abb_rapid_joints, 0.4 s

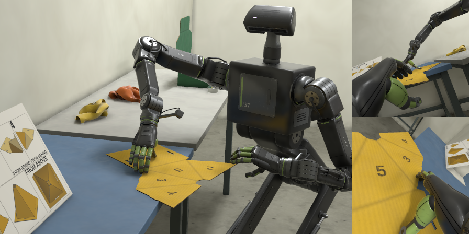R joints 115 35 -135 102 -103 25 -135, 530 -125 -4, 0 3 -100, 84 54 2, 96, tips 14 -37 105, 21 130 107, 5 129 109, -13 131 104, -31 125 83. L joints -12 22 9 123 106 -66 -50, 330 112 13, 13 -81 -57, -42 47 -78, 62, tips 15 -8 124, 21 -85 126, 4 -85 125, -12 -86 122, -27 -88 109. Torso joints 280. Base. Camera 1871 1182 659, -72 -64 -25, -67 74 3
T_ROB_R: MoveAbsJ [115.4,35.4,-135.2,102.4,-102.8,24.6,-135.3], vmax, fine, tool0;
T_ROB_R: g_MoveTo 96.0;
T_ROB_R: Set_thumb [14.3,-36.8,105.4];
T_ROB_R: Set_index [21.4,129.7,107.1];
T_ROB_R: Set_middle [5.4,129.3,109.2];
T_ROB_R: Set_ring [-12.7,131.1,104.4];
T_ROB_R: Set_little [-30.8,125.2,83.1];
T_ROB_L: MoveAbsJ [-12.2,21.9,9.1,123.3,105.6,-65.8,-50.1], vmax, fine, tool0;
T_ROB_L: g_MoveTo 62.0;
T_ROB_L: Set_thumb [15.0,-8.4,124.5];
T_ROB_L: Set_index [21.0,-85.4,125.7];
T_ROB_L: Set_middle [4.1,-85.3,125.4];
T_ROB_L: Set_ring [-12.5,-85.8,121.6];
T_ROB_L: Set_little [-27.3,-87.6,109.1];
Set_torso [279.9];
Set_base [0.0,0.0,0.0];

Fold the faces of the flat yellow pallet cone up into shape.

T_ROB_R: MoveAbsJ [114.5,35.7,-135.4,102.3,-104.5,23.7,-134.4], vmax, fine, tool0;
T_ROB_R: Set_thumb [14.1,-32.8,108.8];
T_ROB_R: Set_index [21.0,129.4,107.2];
T_ROB_R: Set_middle [4.2,129.8,108.5];
T_ROB_R: Set_ring [-12.6,130.4,104.1];
T_ROB_R: Set_little [-30.4,124.8,83.0];
T_ROB_L: MoveAbsJ [-11.1,20.4,5.5,124.1,101.9,-63.6,-48.7], vmax, fine, tool0;
T_ROB_L: g_MoveTo 61.6;
T_ROB_L: Set_thumb [14.8,-8.8,124.4];
T_ROB_L: Set_index [21.0,-85.2,125.2];
T_ROB_L: Set_middle [4.1,-85.6,125.3];
T_ROB_L: Set_ring [-12.5,-86.4,121.6];
T_ROB_L: Set_little [-27.5,-88.3,109.1];
Set_base [0.1,0.0,0.0];
